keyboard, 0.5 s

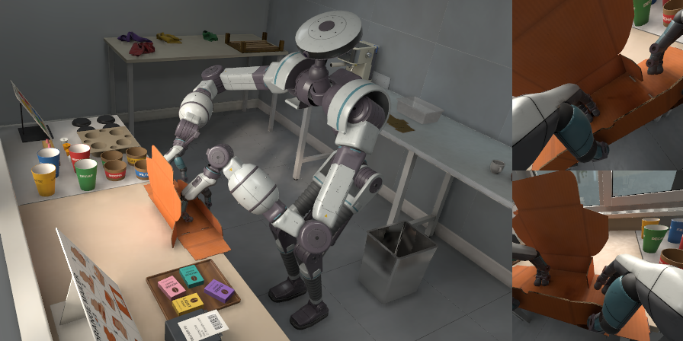R -227 998 1608, 31 81 -49, -86 2 -51, 55, tips 18 17 153, 30 92 154, 6 92 155. L -115 1003 1449, 17 98 12, 84 -21 51, 58, tips 21 -20 153, 30 -101 154, 5 -96 154. Base. Camera 1784, 5 48 87, 99 -11 0

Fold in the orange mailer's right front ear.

R> d30 r1 s66 x14 thumb 4 6 0 index 1 -3 0 middle 0 -2 0 L> z6 thumb 0 6 0 index 0 -2 0 middle 0 -5 1
